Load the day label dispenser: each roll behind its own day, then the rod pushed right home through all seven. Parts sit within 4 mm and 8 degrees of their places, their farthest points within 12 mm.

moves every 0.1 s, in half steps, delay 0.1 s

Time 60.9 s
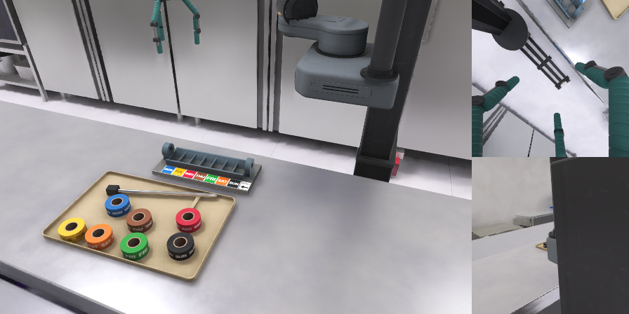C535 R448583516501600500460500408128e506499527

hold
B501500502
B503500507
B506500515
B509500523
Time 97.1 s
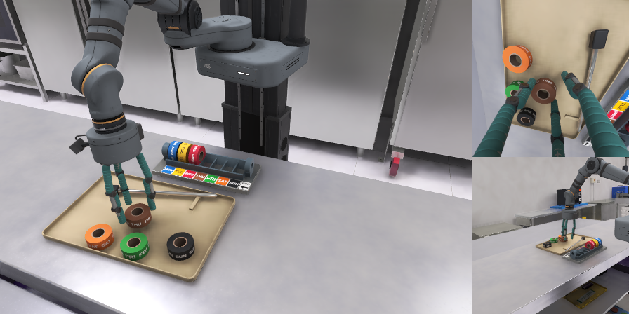C535 R437637400507599489443513581066e441525451

R523414532518492523500
R538416544527486533500
R546422555533484540500
R549442558536484544500
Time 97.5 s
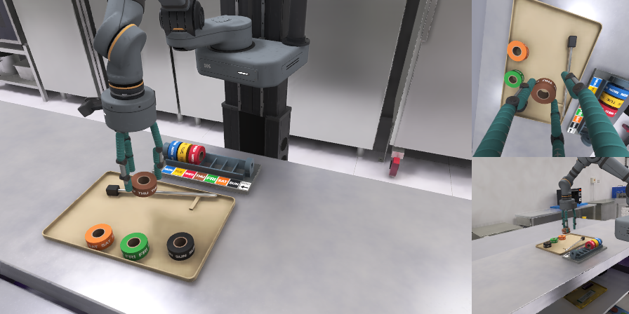C535 R443619408489599502437491577066e452513455

R549466558537484546500e596506474
R549484558537482546500e600520465
R549492558535482545500
R552494557535484545500
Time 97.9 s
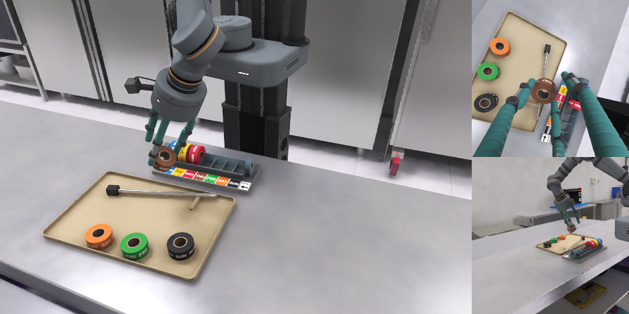C535 R455611422452584525438447559066e478512449

R554496558535484545500
R554500558536482544500
R553502560536482544500
R553506560536484544500
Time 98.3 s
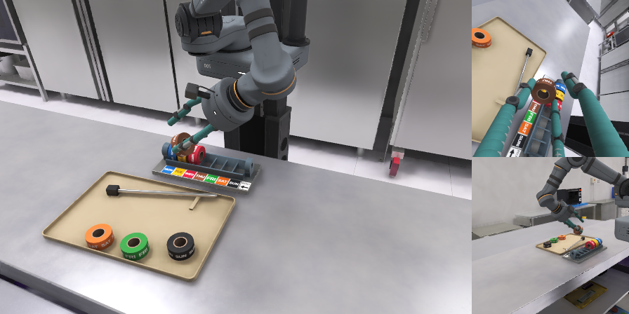C535 R466611435424555535455417533066e504524441

R552512557532484542500
R544524549529486534500
R535530539521490527500
R520526524513494514500
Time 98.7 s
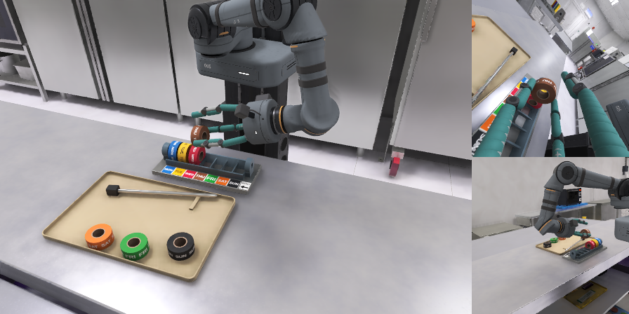C535 R476615446409523534479403510066e527544438

R507516509505498504500
R501508503
hold
R500500500500500500500
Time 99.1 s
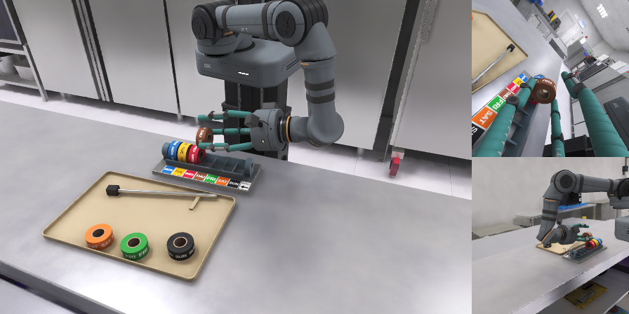C535 R477618447408520534481402507066e530547438

hold
hold
R500504500
R500512500
